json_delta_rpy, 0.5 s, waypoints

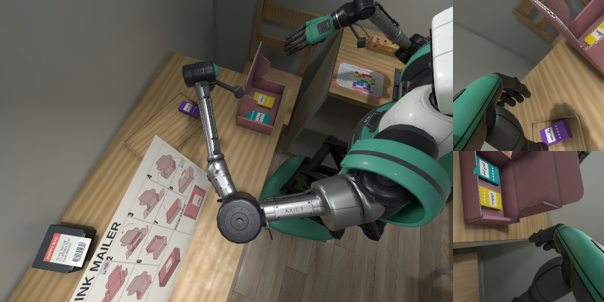R 460 -207 969, 42 -15 -89, 39 92 3, 96, tips 15 -13 123, 21 105 124, 4 107 125, -13 107 121, -28 104 103. L 576 202 998, 22 10 -97, -40 91 0, 74, tips 15 -2 124, 21 -91 125, 4 -91 126, -13 -91 122, -28 -93 108. Base. Camera 238 504 1570, 23 -29 -93, -75 -66 2

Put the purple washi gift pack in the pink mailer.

{"right": {"position": {"x": 0.1, "y": -0.1, "z": -0.2}, "thumb": {"thumb_x": 0.5, "thumb_y": 0.3, "thumb_z": -0.2}, "index": {"index_x": 0.3, "index_y": -0.6, "index_z": 0.3}, "middle": {"middle_x": 0.0, "middle_y": 0.2, "middle_z": 0.0}, "ring": {"ring_x": 0.0, "ring_y": 0.1, "ring_z": 0.0}, "little": {"little_x": -0.3, "little_y": 1.3, "little_z": -0.4}}, "left": {"position": {"x": 86.8, "y": 24.8, "z": -120.7}, "rotation": {"roll": -4.5, "pitch": -2.3, "yaw": -7.8}, "thumb": {"thumb_x": 0.0, "thumb_y": 0.5, "thumb_z": 0.0}, "middle": {"middle_x": 0.0, "middle_y": -0.3, "middle_z": 0.0}, "little": {"little_x": 0.1, "little_y": -0.2, "little_z": -0.1}}, "base": {"forward": 0.1, "left": 0.0, "turn_left": 0.0}}
